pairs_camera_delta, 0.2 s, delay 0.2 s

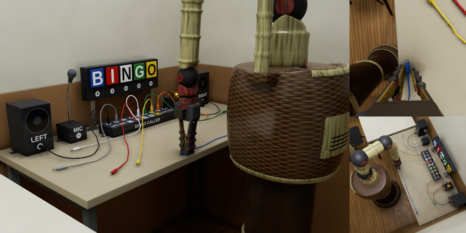R 44 123 1450, -1 97 25, -75 -17 64, 20. Base. Camera 1308, 0 -96 -27

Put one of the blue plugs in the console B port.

position x=-1 y=+5 z=+1 rotation rx=-0.1 ry=-0.2 rz=+0.7 grip=-20 | base forward=+0 left=+0 turn_left=+0.0
